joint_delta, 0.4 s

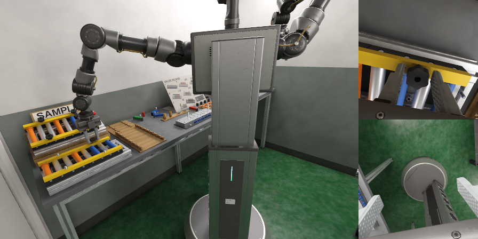R joints 169 34 -145 144 -45 37 -138, 317 -284 423, 0 0 -100, -62 -78 0, 110. L joints 46 119 -139 92 -1 18 -58, -107 718 97, 0 0 -100, 80 -59 0, 39. Torso joints 807. Base. Camera -872 95 525, 91 17 -38, 16 -99 -7

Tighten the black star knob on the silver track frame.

R500499500499500501500500 L603557541497346490979500 B500500500
